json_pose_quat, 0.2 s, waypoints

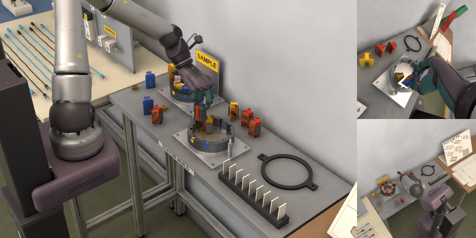R 482 -9 990, 0 0 -100, 18 -98 0, 20, tips 15 28 124, 24 63 125, 6 64 125, -10 42 56, -22 41 51. Base. Camera -268 -969 1806, 46 67 -58, 81 -58 -2
{"arm": {"position": [0.482, -0.009, 0.990], "rotation": [0.001, 0.996, 0.092, -0.001], "gripper": 0.020, "thumb": [0.015, 0.028, 0.124], "index": [0.024, 0.063, 0.125], "middle": [0.006, 0.064, 0.125], "ring": [-0.010, 0.042, 0.056], "little": [-0.022, 0.041, 0.051]}, "base": [0.000, 0.000, 0.000]}

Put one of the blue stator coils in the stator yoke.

{"arm": {"position": [0.483, -0.009, 0.961], "gripper": 0.006, "thumb": [0.016, 0.048, 0.118], "index": [0.022, 0.053, 0.122], "middle": [0.005, 0.055, 0.121], "ring": [-0.010, 0.041, 0.057], "little": [-0.021, 0.041, 0.051]}, "base": [0.001, 0.000, 0.001]}
